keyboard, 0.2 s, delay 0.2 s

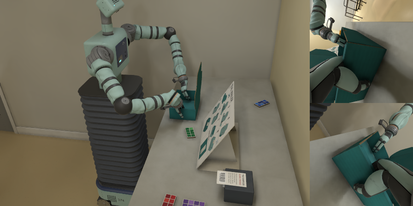R 106 894 1406, 27 96 -7, 24 0 97, 5, tips 13 31 103, 18 48 105, 3 49 104. L 168 900 1634, 47 87 -15, 23 5 97, 5, tips 15 -31 104, 18 -48 104, 4 -49 104. Base. Camera 922, -3 49 87, 100 7 0

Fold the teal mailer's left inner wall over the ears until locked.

R> x5 L> r2 j1 x5
